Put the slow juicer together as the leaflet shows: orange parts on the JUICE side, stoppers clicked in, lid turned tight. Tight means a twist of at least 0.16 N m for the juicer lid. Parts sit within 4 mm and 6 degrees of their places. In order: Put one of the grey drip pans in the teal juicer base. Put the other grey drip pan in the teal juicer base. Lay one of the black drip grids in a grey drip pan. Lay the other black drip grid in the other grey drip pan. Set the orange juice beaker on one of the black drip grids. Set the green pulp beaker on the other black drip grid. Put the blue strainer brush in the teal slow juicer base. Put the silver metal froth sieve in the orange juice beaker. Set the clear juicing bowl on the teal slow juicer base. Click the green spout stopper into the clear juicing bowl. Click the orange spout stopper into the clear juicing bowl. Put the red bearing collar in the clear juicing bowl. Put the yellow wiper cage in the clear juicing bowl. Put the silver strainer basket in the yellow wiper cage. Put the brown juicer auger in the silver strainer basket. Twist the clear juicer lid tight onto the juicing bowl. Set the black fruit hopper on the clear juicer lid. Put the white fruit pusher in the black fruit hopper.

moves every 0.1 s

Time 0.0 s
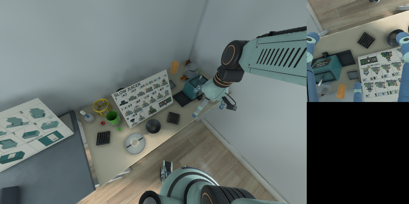C558 R556601312500600500403499523142t500418647i571541647m429541647e550502234

hold
B501500503
B502500509
B505500518
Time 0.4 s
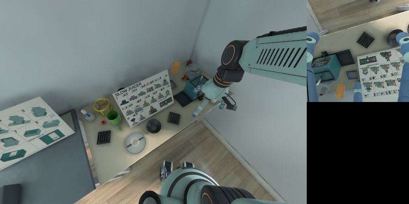C558 R556601312500600500403499523142t500418647i571541647m429541647e550502234

B507500528
B510500537
B512500545
B514501552
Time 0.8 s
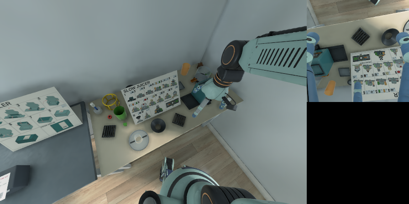C558 R556601312500600500403500523142t500418647i571541647m429541647e550502233

B515501559
B517501564
B518501569
B519501575
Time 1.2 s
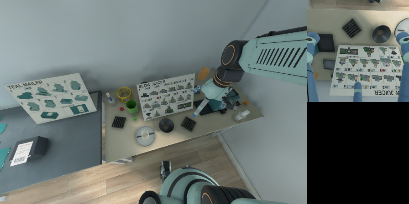C558 R556601312500600500403500523142t500418647i571541647m429541647e550502233

B520501578
B521501579
B521502580
B521502579
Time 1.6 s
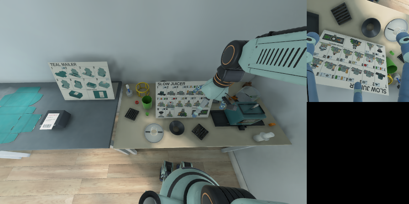C558 R556602312500600500403500523142t500418647i571541647m429541647e550502233

B520501578
B520501576
B519501574
B518501569
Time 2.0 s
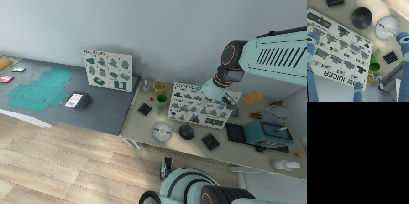C558 R556602312500600500403500523142t500418647i571541647m429541647e550502233

B517501564
B515501557
B513501551
B511500543
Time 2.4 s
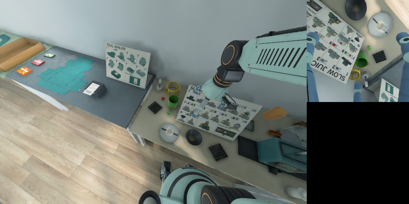C558 R556602312500600500403500523142t500418647i571541647m429541647e550502233

B509500535
B506500525
B504500517
hold
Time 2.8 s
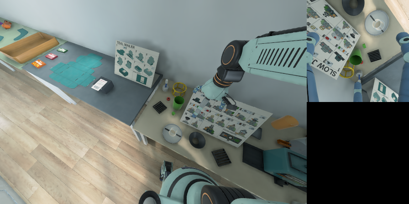C558 R556602312500600500403500523142t500418647i571541647m429541647e550502234

hold
hold
hold
hold
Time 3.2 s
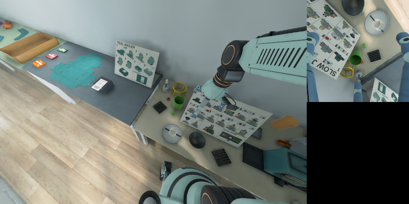C558 R556601312500600500403499523142t500418647i571541647m429541647e550502234

R507501504500502500500t500505500i496498500m504498500
R516503508500504500500
R527505512500507500500t500504500i496498500m504498500
R536506517500509500500t500503500i497498500m503498500
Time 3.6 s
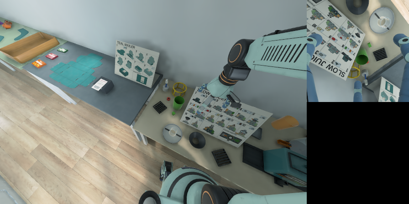C558 R565603316499600500405499531137t500423647i566538647m434538647e551503238

R542508520500510500500t500503500i496498500m503498500
R545509522500512499500t500503500m503498500
R547509523500512499500t500501500i501500500m500500499
R547509522500512499500t500503501i495497501m505497501
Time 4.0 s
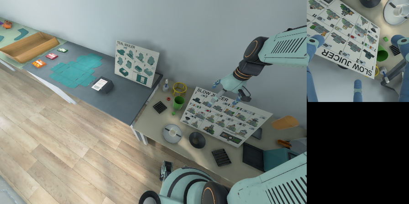C558 R585607326499600500412499547130t500427647i564537647m437536647e557507251

R548509522500512499500t500501500i499499500m501500500
R547508522500512499500t500504500i494496501m507496501
R547509523501512499500t500499499i502501499m499501499
R547509523501512499500t500499499
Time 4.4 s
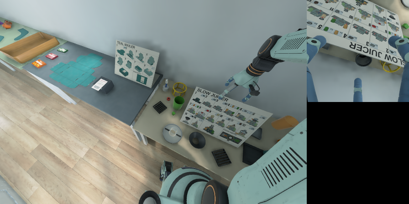C558 R606610335499600500422499562124t500429647i560535647m441535647e567514264

R548509523500513499500i503502499m496502499
R547508523500512499500
R544508522501511499500
R538508519501510499500
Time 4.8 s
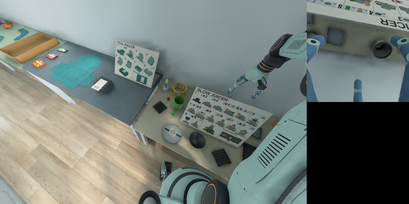C558 R626614345499600500434500575128t500428646i562536647m438536646e579525275

R528506513500508499500
R519503509500505499500
R510501505
hold
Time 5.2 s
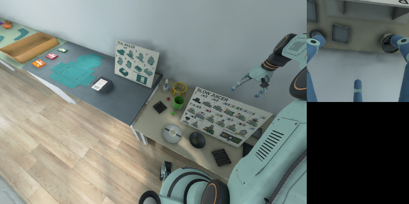C558 R633615348500600499439500579128t500428646i562536647m438536646e585532280

hold
hold
R500504500
R500512499e499512499
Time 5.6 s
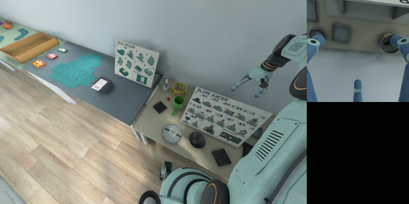C558 R633616348500600500439500579128t500428646i562536647m438536646e585532280

R499520498e499524498
R499524497e499531498
R500521499e499529499
R501522503e500527500
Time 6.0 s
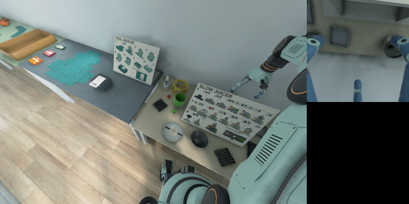C558 R633616347500600500439500579128t500428646i562536647m438536646e584533279

R501519503e500524500
R500511502e499519499
R500502500e499509499
hold
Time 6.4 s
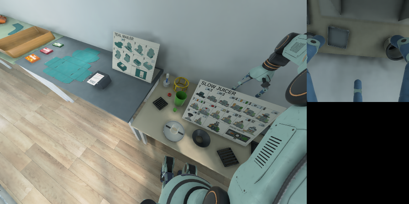C558 R633613348500600500439500579128t500428646i562536647m438536646e584535279

hold
hold
hold
B500498500
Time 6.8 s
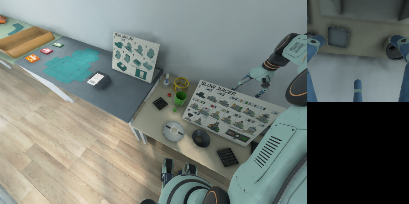C558 R633614347500600500439500579128t500428646i562536647m438536646e584535278

B502493502
B504485504
B506479506
B506478506
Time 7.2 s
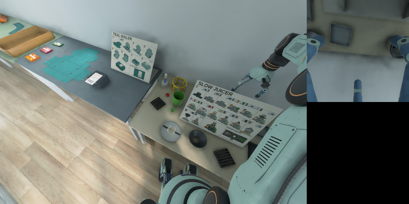C558 R633614347500600500439500579128t500428646i562536647m438536646e583535278

B504483504
hold
hold
hold
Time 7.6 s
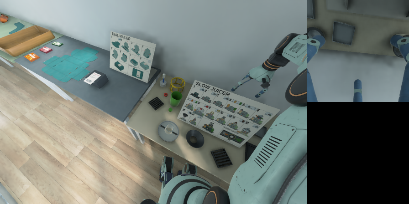C558 R633614347500600500439500579128t500428646i562536647m438536646e585535278

hold
hold
hold
hold
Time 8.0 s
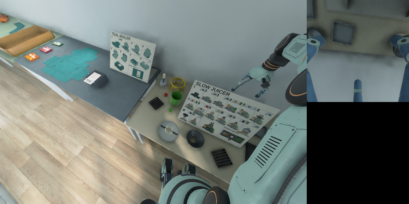C558 R633614347500600500439500579128t500428646i562536647m438536646e584535278

R503507499500498500500
R508515498500496500500
R514524497500494500500
R517532497500492500500
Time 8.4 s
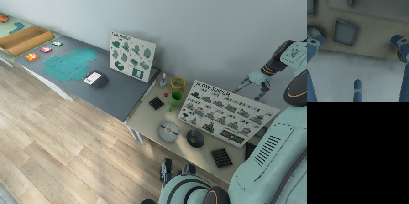C558 R637622347500600500433500574128t500428646i562536647m438536646e586537279

R519540496500491500500
R521545496500491500500
R519547496501491500500
R517547496501492500500
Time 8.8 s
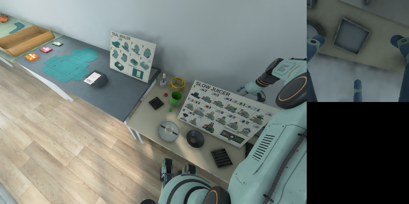C558 R646642345499600500423499564128t500428646i562536647m438536646e593547283

R514544496500494499500
R511539497500495499500
R507529498
R503520499501499500500
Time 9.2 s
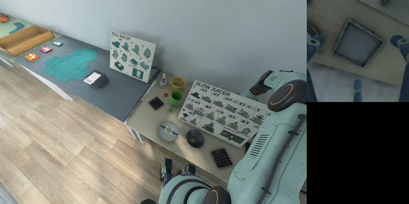C558 R650657344500600500420500560128t500428646i562536647m438536646e598557285

R501510499
R500503500
R500500500
hold
R500500500
R501505500
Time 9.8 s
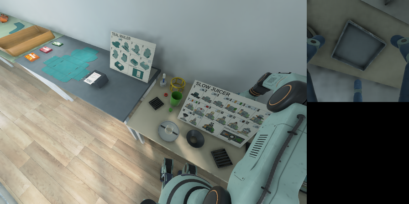C558 R650659344500600500420500559128t500428646i562536647m438536646e599558285

R502510500499499499500
R502514500
R501516500
R500514500
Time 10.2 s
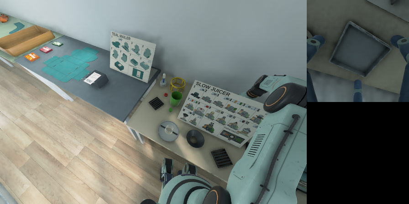C558 R651664344500600499419501559128t500428646i562536647m438536646e600562287

R500511499
R500507499
hold
hold
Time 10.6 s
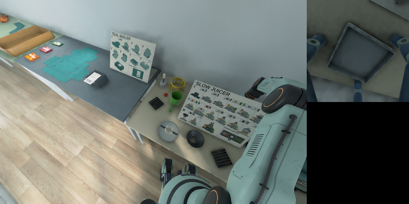C558 R651667344501600499419501559128t500428646i562536647m438536646e600564287

hold
Rt500514500i490494500m511494500
hold
Rt500511500i490494500m510494500
Rt500504500i500501500m501500500
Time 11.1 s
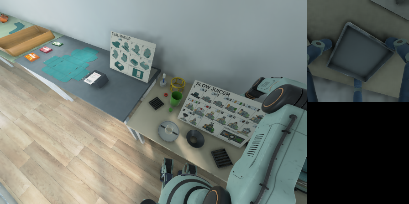C558 R651667344501600499419501559107t500441646i555530647m446531646e600564287

Rt500502500i501502500m500501500
Rt500504500
Rt500495500i497499500m503498500
Rt500499501i490495501m510495501
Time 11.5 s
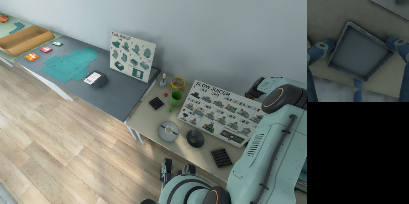C558 R651667344501600499419501559107t500443647i556532647m446531646e600564287

Rt500504501i484491501m516491501
Rt500511500i480489500m520490500
hold
hold
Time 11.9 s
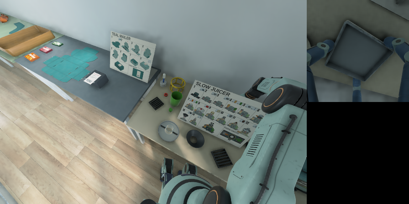C558 R651667344501600500419501559101t500444647i554528647m448527647e600564287

R500496500
R500488500i480493500m520493499
R502478499
R504467497
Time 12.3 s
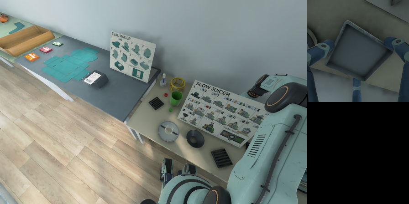C558 R651660343501600500419501559101t500445647i554528647m448527647e600560286

R506457496
R507451494
R512451491
R518455486500499501500
